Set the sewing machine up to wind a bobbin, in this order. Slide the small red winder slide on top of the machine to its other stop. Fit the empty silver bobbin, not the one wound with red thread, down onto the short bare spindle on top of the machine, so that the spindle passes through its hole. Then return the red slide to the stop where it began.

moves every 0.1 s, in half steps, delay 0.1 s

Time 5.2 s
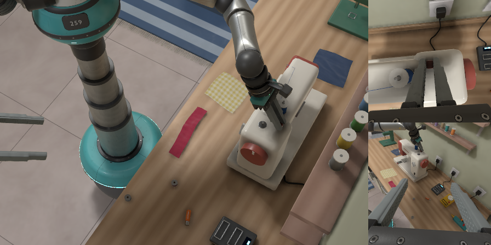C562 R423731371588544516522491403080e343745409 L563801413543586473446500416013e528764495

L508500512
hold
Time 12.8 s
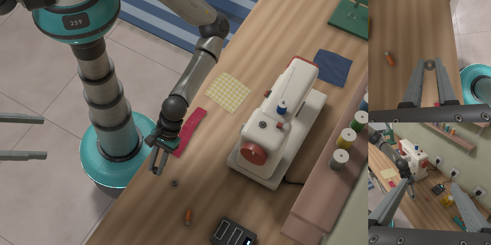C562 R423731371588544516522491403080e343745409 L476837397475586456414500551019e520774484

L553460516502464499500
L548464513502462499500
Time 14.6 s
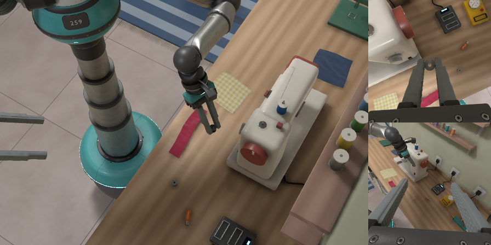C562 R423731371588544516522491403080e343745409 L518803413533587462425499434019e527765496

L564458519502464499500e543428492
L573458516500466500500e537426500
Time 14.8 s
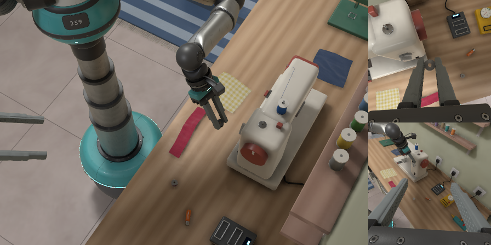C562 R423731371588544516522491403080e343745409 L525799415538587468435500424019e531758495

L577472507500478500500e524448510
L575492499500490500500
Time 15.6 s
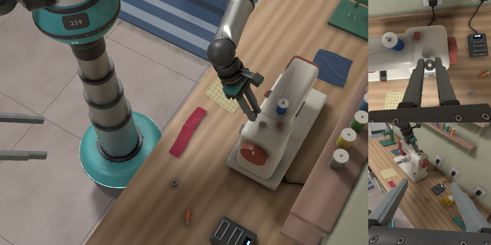C562 R423731371588544516522491403080e343745409 L544794417542586473447500415019e535749499

L510500497
L519502494
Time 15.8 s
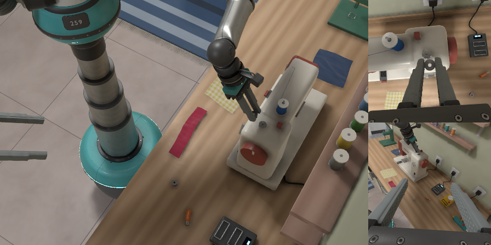C562 R423731371588544516522491403080e343745409 L545794417542586473447500415019e535749498

L524504491
L526506490
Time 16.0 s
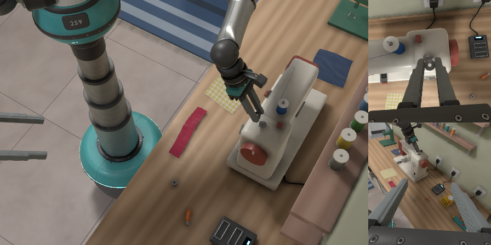C562 R423731371588544516522491403080e343745409 L547795416542587473447500415019e535749498

L521508494
L513508496
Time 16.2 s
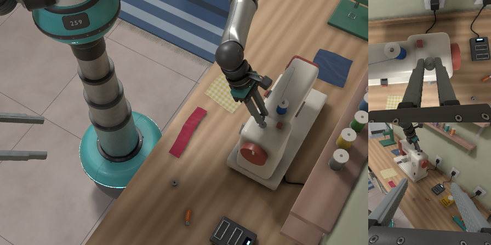C562 R423731371588544516522491403080e343745409 L550795415542587473447500415019e535749498

L508512498
L501514498
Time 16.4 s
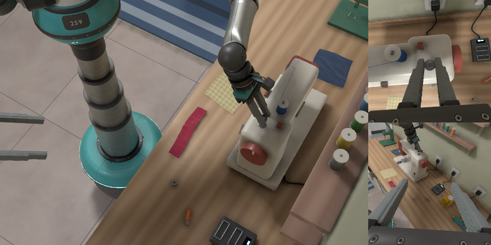C562 R423731371588544516522491403080e343745409 L551797415542587473447500415019e535749498

L499516498
L500516500
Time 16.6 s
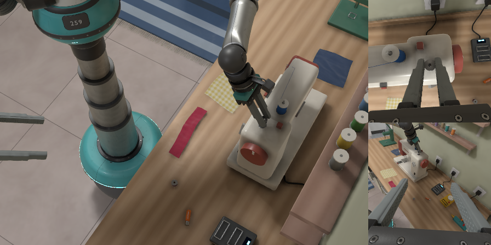C562 R423731371588544516522491403080e343745409 L551798414542586473447500415019e535750498

L499518502
L499522502
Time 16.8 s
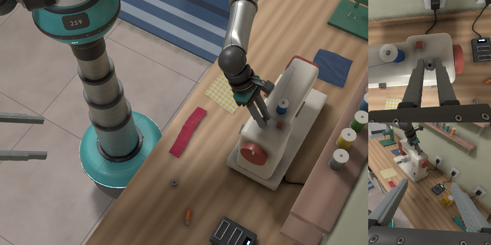C562 R423731371588544516522491403080e343745409 L551800414543586473447500415019e534750498

L500524500
L500522500
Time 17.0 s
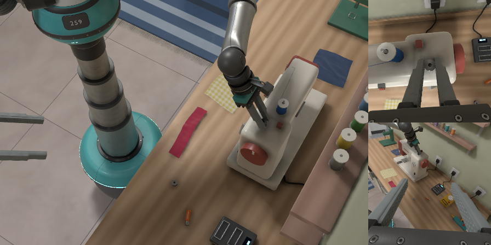C562 R423731371588544516522491403080e343745409 L551802414543586473447500415019e534752498

L498514501
hold
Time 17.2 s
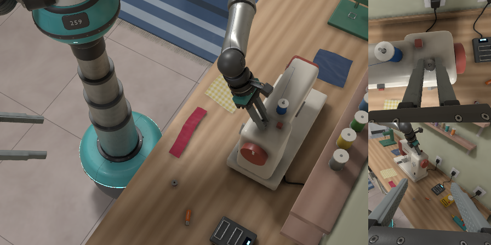C562 R423731371588544516522491403080e343745409 L551802414543586472447500415019e533752498

L499514502
hold
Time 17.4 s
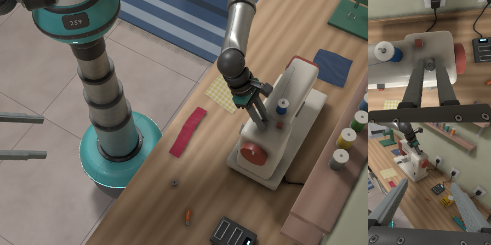C562 R423731371588544516522491403080e343745409 L551802414543586473447500415019e533752498

hold
L499506502
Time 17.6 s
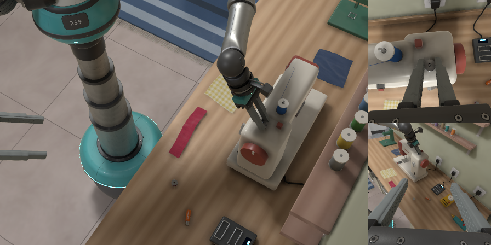C562 R423731371588544516522491403080e343745409 L551802414543586472447500415019e533752498

L499500502
L498498501
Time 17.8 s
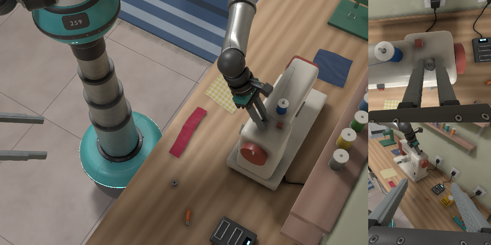C562 R423731371588544516522491403080e343745409 L551802414543586473447500415019e534752498

hold
L500498500
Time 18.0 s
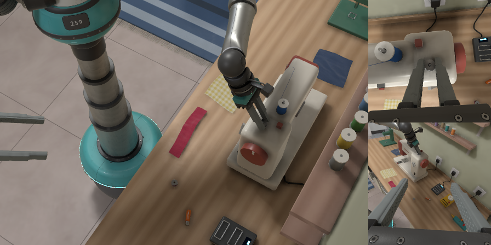C562 R423731371588544516522491403080e343745409 L551802414542586473447500415019e534752498

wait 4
L500498500
hold
hold
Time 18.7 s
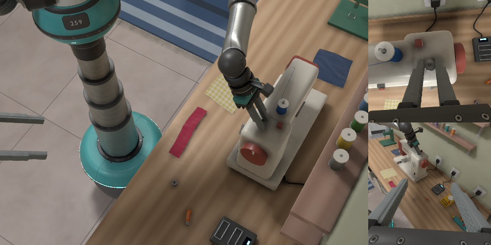C562 R423731371588544516522491403080e343745409 L551802414542587473447500415019e534752498

L500498500500500500510
L500498500500500500507
hold
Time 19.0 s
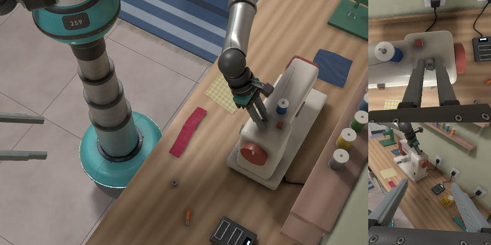C562 R423731371588544516522491403080e343745409 L551802414542587473447500415020e534752498

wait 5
L498502501
hold
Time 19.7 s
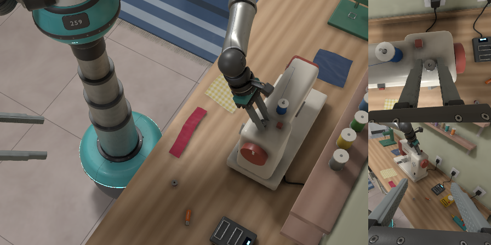C562 R423731371588544516522491403080e343745409 L551802414542587473447500415026e534752498

hold
hold
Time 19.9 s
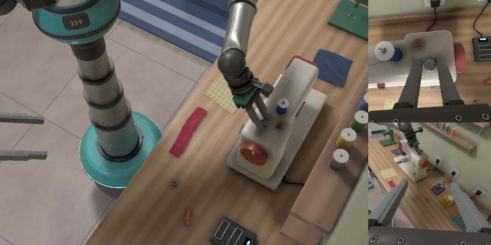C562 R423731371588544516522491403080e343745409 L551802415542587473447500415026e534752498

L502488499
L506476500
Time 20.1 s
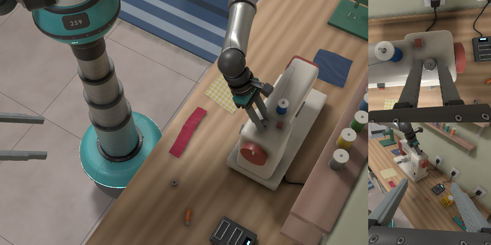C562 R423731371588544516522491403080e343745409 L551802415542587473447500415026e534752498

L528476496
L550486492499500498496
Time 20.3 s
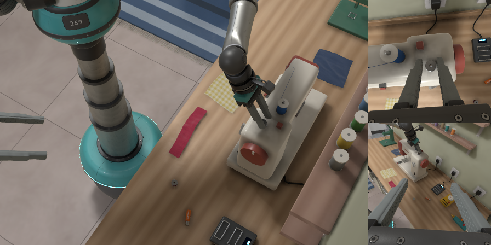C562 R423731371588544516522491403080e343745409 L552799415542587473447500415026e534750498

L552498491
L540508495
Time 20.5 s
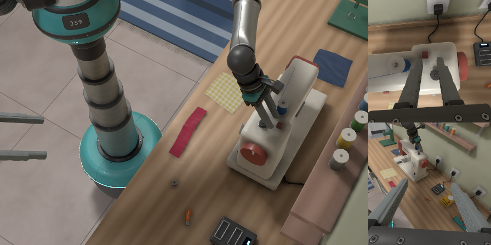C562 R423731371588544516522491403080e343745409 L558798413543586473447500415026e535749497

L520516498
L506520498
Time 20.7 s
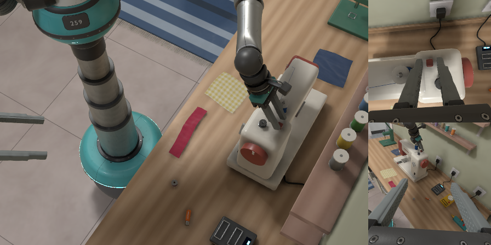C562 R423731371588544516522491403080e343745409 L562799413543586473447500415026e535749497

hold
L500504500
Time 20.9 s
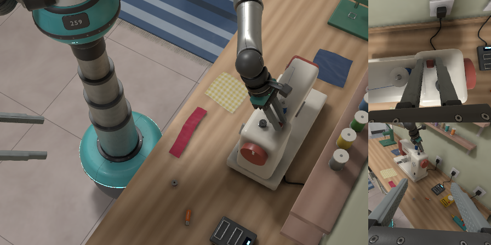C562 R423731371588544516522491403080e343745409 L562801413543586473447500415022e535750497

L500500500
L500500500500500500478
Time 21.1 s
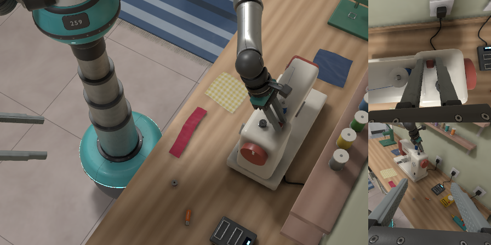C562 R423731371588544516522491403080e343745409 L562801413543586473447500415022e535750497

hold
hold
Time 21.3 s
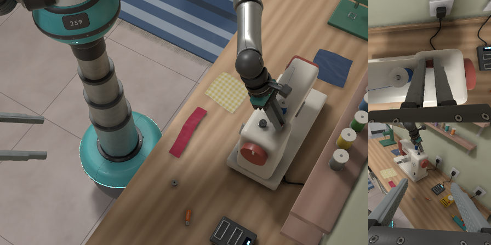C562 R423731371588544516522491403080e343745409 L562801413543586473447500415013e535750497

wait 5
L502500501
hold
hold
L499500496
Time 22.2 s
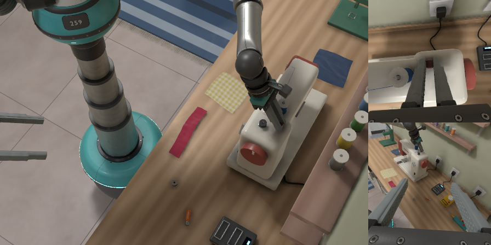C562 R423731371588544516522491403080e343745409 L562801413543586473447500415013e535750497

L495500489
L491500484
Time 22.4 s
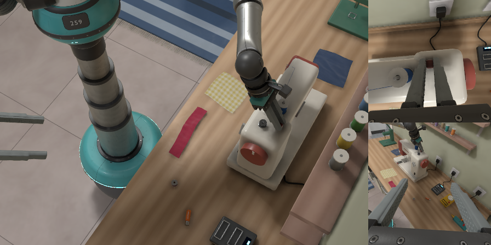C562 R423731371588544516522491403080e343745409 L562801412543586473447500415013e534750497

L488500481
L491500484
